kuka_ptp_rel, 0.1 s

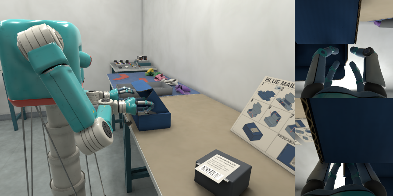R joints 23 22 -73 109 -61 -85 43, 428 -93 924, 100 -7 -3, 6 68 73, 1, tips 0 -7 122, 8 0 122, 0 8 122, -8 0 123. L joints 3 23 -64 118 -74 -69 37, 374 114 920, 100 1 -2, -2 70 -72, 41, tips 0 29 123, 25 0 123, 0 -25 123, -30 0 123. Torso joints 494. Base. Camera 166 -933 1229, 26 92 -29, 96 -28 0

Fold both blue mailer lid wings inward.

R: PTP_REL {A1 -0.02, A2 0.02, A3 -0.02, A4 0.05, A5 -0.04, A6 -0.03, A7 -0.01}
R: GRIP(0.0)
L: PTP_REL {A1 -0.05, A2 -0.07, A3 -0.09, A4 -0.05, A5 -0.14, A6 -0.04, A7 0.02}
L: GRIP(39.2)
